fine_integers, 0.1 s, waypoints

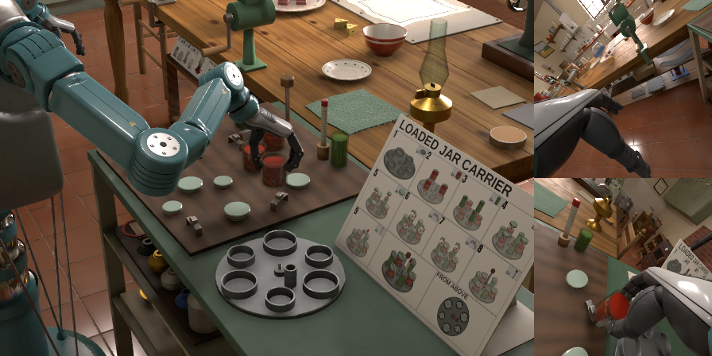R 458 -451 131, 0 0 -100, 74 -67 0, 49, tips 15 14 124, 21 79 125, 4 78 125. L 435 333 137, 0 0 -100, -97 -23 0, 96, tips 15 12 123, 21 -106 124, 4 -106 125. Base. Camera -605 -1576 1036, 58 63 -52, 73 -68 -1
45792,-45113,13132,-28696,-12711,-22,4893,1549,1432,12434,2079,7891,12523,381,7759,12515,43542,33315,13690,24618,-19497,42,9600,1517,1198,12310,2121,-10567,12424,410,-10620,12530,0,0,0

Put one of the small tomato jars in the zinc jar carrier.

44493,-48121,13093,-29248,-11346,54,3379,1754,4709,11639,1997,5799,12131,414,6769,12321,43442,33340,13706,24583,-19513,-13,9600,1514,1198,12310,2122,-10567,12424,410,-10620,12530,-33,-68,-5
